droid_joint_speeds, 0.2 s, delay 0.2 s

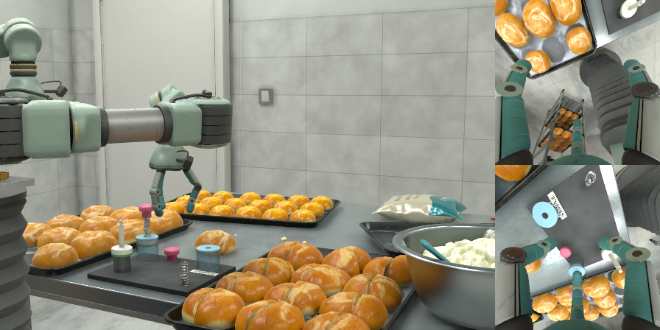R joints 89 41 -85 92 -129 116 76, 539 -238 166, 0 1 -100, -44 90 1, 73, tips 0 -44 147, 38 22 147, -38 22 147. L joints 113 27 -89 103 -107 119 -52, 444 90 320, 0 0 -100, 0 -100 0, 142, tips 0 82 147, 71 -41 147, -71 -41 147. Torso joints 378. Camera -732 -966 456, 91 38 -13, 39 -92 -1

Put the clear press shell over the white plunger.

[-0.17, 0.02, 0.00, -0.32, 0.00, -0.23, -0.16, 0.49, 0.000, 0.000, 0.000, 0.000, 0.000, 0.000, 0.000, 0.000, 0.000, 0.00, 0.00, 0.00, 0.00, 0.00, 0.00, 0.00, 0.00, 0.000, 0.000, 0.000, 0.000, 0.000, 0.000, 0.000, 0.000, 0.000, 0.000]
